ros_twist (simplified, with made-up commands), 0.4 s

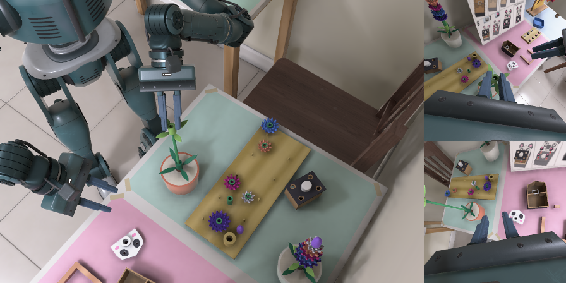R 549 -142 226, 34 51 -79, 63 -75 -21, 30. L 504 46 283, 59 -37 -72, -53 -85 0, 16. Camera 942 -131 1041, -41 26 -88, 56 83 -2

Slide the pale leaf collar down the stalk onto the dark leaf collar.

right_twist: {linear: {x: 0.000, y: 0.000, z: 0.000}, angular: {x: 0.00, y: 0.00, z: 0.00}}
right_gripper: {position: 0.030}
left_twist: {linear: {x: 0.000, y: 0.000, z: -0.126}, angular: {x: 0.00, y: 0.00, z: 0.00}}
left_gripper: {position: 0.013}
